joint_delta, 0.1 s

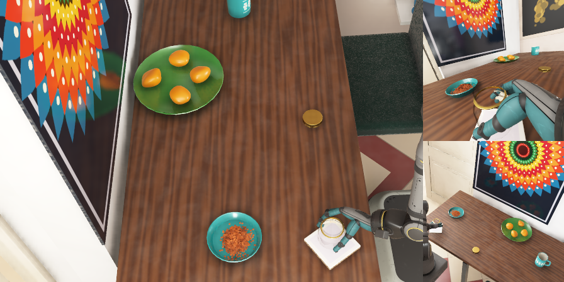R joints -41 55 12 114 71 -69 49, 449 237 58, 74 34 -58, 44 -90 3, 59, tips 13 -1 105, 18 70 105, 3 71 106. Torso joints 531. Camera 601 869 1390, 8 -57 -82, -100 -1 -10

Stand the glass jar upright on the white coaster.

R490541502482498487543485t500517502i499484498m500491498
